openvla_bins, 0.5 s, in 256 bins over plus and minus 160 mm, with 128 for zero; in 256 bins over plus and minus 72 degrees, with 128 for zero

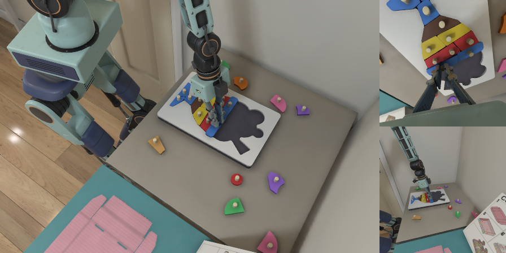R 85 -23 988, 18 66 73, 73 -59 35, 10. Base. Camera 1634, 0 -52 -86

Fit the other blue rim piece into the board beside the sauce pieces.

127 129 132 128 128 128 0 128 128 128
